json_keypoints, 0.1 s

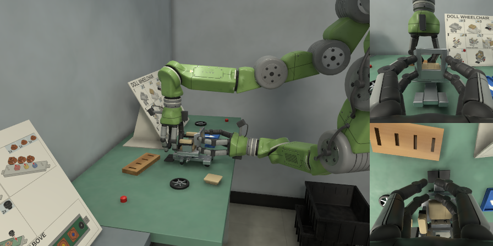R 621 -78 860, 2 0 -100, 5 -100 0, 13, tips 19 -15 147, 18 14 147, -18 14 147, -18 -13 146. L 516 -105 888, 100 4 4, 4 -100 -1, 55, tips 19 35 146, 18 -36 146, -18 -34 145, -18 34 146. Base. Camera 254 813 1245, 32 -90 -29, -94 -34 -1
{"right": {"points": [618.8, -78.2, 980.2, 620.2, -61.8, 860.2, 621.7, -94.4, 860.2], "thumb": [18.5, -14.5, 146.7], "index": [18.4, 14.2, 146.7], "middle": [-18.4, 14.4, 147.0], "ring": [-18.4, -12.5, 146.0]}, "left": {"points": [395.9, -109.0, 883.6, 517.1, -141.9, 888.1, 514.3, -67.4, 888.6], "thumb": [19.1, 34.8, 145.8], "index": [18.4, -35.8, 145.7], "middle": [-18.4, -34.5, 145.3], "ring": [-18.4, 34.3, 145.6]}, "base": [0.0, 0.0, 0.000]}

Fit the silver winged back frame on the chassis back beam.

{"right": {"points": [614.5, -77.9, 977.2, 613.8, -61.4, 857.2, 615.1, -94.5, 857.2], "thumb": [18.5, -14.1, 147.0], "index": [18.4, 14.5, 146.8], "middle": [-18.4, 14.4, 146.5], "ring": [-18.4, -15.7, 147.0]}, "left": {"points": [402.5, -107.4, 881.2, 523.3, -133.4, 885.8, 521.3, -73.6, 886.1], "thumb": [19.0, 6.4, 135.8], "index": [17.9, 5.2, 129.8], "middle": [-18.4, 5.0, 129.4], "ring": [-18.4, -5.2, 129.6]}, "base": [0.0, 0.1, 0.000]}
